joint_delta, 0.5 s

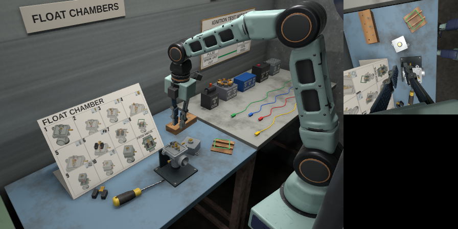R joints -17 14 2 101 -3 60 93, 483 141 185, 9 -1 -100, -95 -31 -8, 20. Torso joints 284. Base. Camera -198 622 719, 71 -47 -52, -56 -82 -3

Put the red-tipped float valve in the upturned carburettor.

R623536504507459312078500 B500500500
